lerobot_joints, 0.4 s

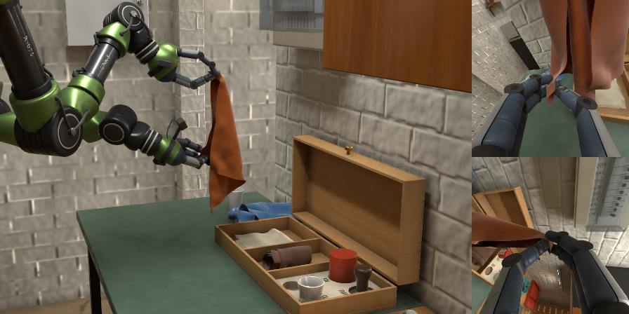R joints -46 16 116 -33 -107 42, 571 40 450, 95 -21 -21, 21 -5 98, 0, tips 0 -5 145, 12 1 147, -12 1 147. L joints -32 -11 107 -20 -40 104, 555 85 234, 86 40 -31, 24 -87 -43, 0, tips 0 4 145, 12 -5 147, -12 -4 148. Torso joints 772. Base. Camera 101 -1365 586, 34 91 -23, 94 -35 0
{"right_j1.pos": -46.3, "right_j2.pos": 16.4, "right_j3.pos": 116.0, "right_j4.pos": -33.3, "right_j5.pos": -107.3, "right_j6.pos": 41.6, "right_grip.pos": 0, "right_thumb_x.pos": 0.0, "right_thumb_y.pos": -5.1, "right_thumb_z.pos": 144.8, "right_index_x.pos": 11.5, "right_index_y.pos": 0.8, "right_index_z.pos": 146.5, "right_middle_x.pos": -11.5, "right_middle_y.pos": 1.2, "right_middle_z.pos": 146.9, "left_j1.pos": -31.8, "left_j2.pos": -10.9, "left_j3.pos": 106.7, "left_j4.pos": -19.8, "left_j5.pos": -39.7, "left_j6.pos": 104.3, "left_grip.pos": 0, "left_thumb_x.pos": 0.0, "left_thumb_y.pos": 4.0, "left_thumb_z.pos": 145.4, "left_index_x.pos": 11.5, "left_index_y.pos": -4.5, "left_index_z.pos": 146.7, "left_middle_x.pos": -11.5, "left_middle_y.pos": -3.6, "left_middle_z.pos": 147.9, "t1.pos": 771.7, "forward.pos": 0.0, "left.pos": 0.0, "turn_left.pos": 0.0}

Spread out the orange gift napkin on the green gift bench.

{"right_j1.pos": -45.3, "right_j2.pos": 13.4, "right_j3.pos": 120.9, "right_j4.pos": -30.8, "right_j5.pos": -108.0, "right_j6.pos": 37.9, "right_grip.pos": 0, "right_thumb_x.pos": 0.0, "right_thumb_y.pos": 17.8, "right_thumb_z.pos": 131.0, "right_index_x.pos": 11.5, "right_index_y.pos": -18.0, "right_index_z.pos": 135.9, "right_middle_x.pos": -11.5, "right_middle_y.pos": -18.9, "right_middle_z.pos": 135.2, "left_j1.pos": -21.5, "left_j2.pos": -15.6, "left_j3.pos": 116.5, "left_j4.pos": 1.1, "left_j5.pos": -51.1, "left_j6.pos": 70.8, "left_grip.pos": 0, "left_thumb_x.pos": 0.0, "left_thumb_y.pos": -21.4, "left_thumb_z.pos": 130.0, "left_index_x.pos": 11.5, "left_index_y.pos": 14.3, "left_index_z.pos": 136.7, "left_middle_x.pos": -11.5, "left_middle_y.pos": 18.7, "left_middle_z.pos": 135.3, "t1.pos": 771.8, "forward.pos": 0.1, "left.pos": -0.1, "turn_left.pos": 0.0}
